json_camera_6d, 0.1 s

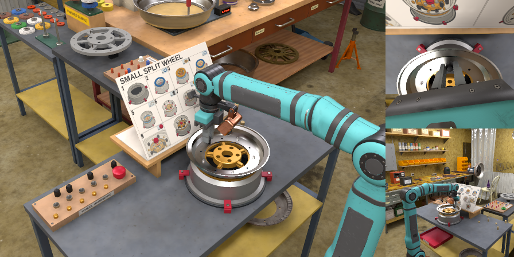R 53 30 1422, -1 80 60, 55 -50 67, 18. Base. Camera 986, 2 -80 -60
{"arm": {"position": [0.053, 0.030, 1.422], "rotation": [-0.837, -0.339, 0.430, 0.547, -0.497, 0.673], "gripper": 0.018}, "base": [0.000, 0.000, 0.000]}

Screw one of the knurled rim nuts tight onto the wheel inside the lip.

{"arm": {"position": [0.052, 0.030, 1.422], "rotation": [-0.964, -0.170, 0.204, 0.266, -0.577, 0.772], "gripper": 0.033}, "base": [0.000, 0.000, 0.000]}
